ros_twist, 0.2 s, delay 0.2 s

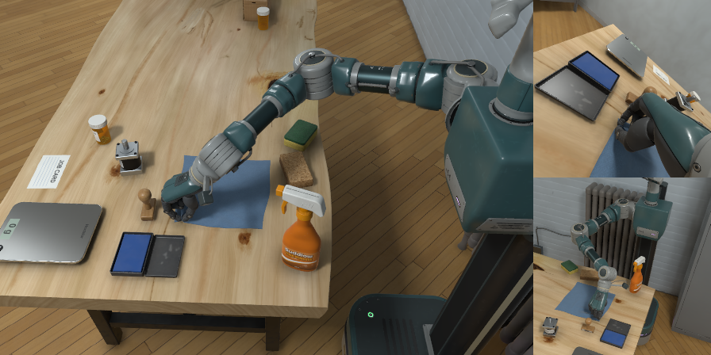R 672 -55 12, 0 0 -100, 100 -2 0, 0, tips 16 41 121, 17 56 122, 6 44 69, -10 40 61, -21 40 55. Camera 444 617 841, 3 -70 -71, -100 -4 0

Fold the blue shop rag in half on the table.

twist: {linear: {x: -0.005, y: 0.000, z: 0.001}, angular: {x: 0.00, y: 0.00, z: 0.00}}
gripper: {position: 0.000}
thumb: {thumb_x: 0.004, thumb_y: 0.006, thumb_z: 0.001}
index: {index_x: 0.002, index_y: -0.009, index_z: 0.002}
middle: {middle_x: 0.000, middle_y: 0.000, middle_z: -0.009}
ring: {ring_x: 0.000, ring_y: 0.004, ring_z: -0.007}
little: {little_x: -0.002, little_y: 0.001, little_z: -0.007}
